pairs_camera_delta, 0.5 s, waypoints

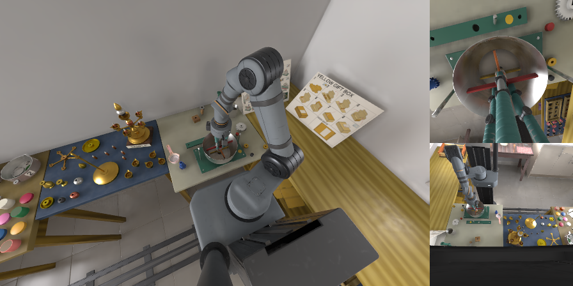R 29 10 829, 0 53 85, 61 -67 42, 27. Base. Head -22 58. Camera 819, 0 -53 -85

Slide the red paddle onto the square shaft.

position x=+0 y=+1 z=+2 rotation rx=+0.1 ry=+0.0 rz=+0.0 grip=+14 | base forward=+0 left=+0 turn_left=+0.0 | head pan=+0.1 tilt=-0.2
